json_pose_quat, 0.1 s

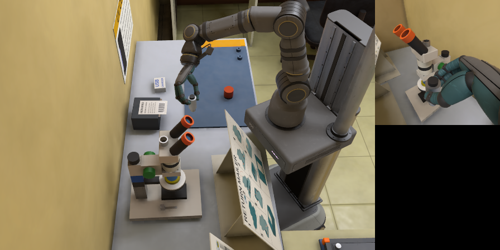R 408 -83 318, -7 69 -72, 99 11 1, 20, tips 13 22 104, 18 55 105, 3 55 105. Base. Camera 792 702 1225, -27 -59 -76, -89 45 -3
{"arm": {"position": [0.408, -0.083, 0.318], "rotation": [0.276, -0.618, -0.692, -0.252], "gripper": 0.020, "thumb": [0.013, 0.022, 0.104], "index": [0.018, 0.055, 0.105], "middle": [0.003, 0.055, 0.105]}, "base": [0.000, 0.000, 0.000]}

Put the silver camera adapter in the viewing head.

{"arm": {"position": [0.451, -0.058, 0.361], "rotation": [0.275, -0.618, -0.690, -0.258], "gripper": 0.006, "thumb": [0.015, 0.041, 0.098], "index": [0.017, 0.043, 0.101], "middle": [0.003, 0.048, 0.102]}}
